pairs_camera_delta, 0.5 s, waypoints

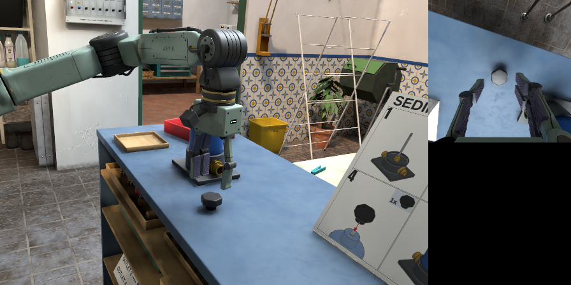R -3 64 743, -7 95 32, -71 -27 65, 62. Base. Camera 371, 7 -95 -32

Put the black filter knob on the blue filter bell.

position x=-2 y=+44 z=+15 rotation rx=+0.0 ry=-1.0 rz=-0.7 | base forward=+0 left=+0 turn_left=+0.0
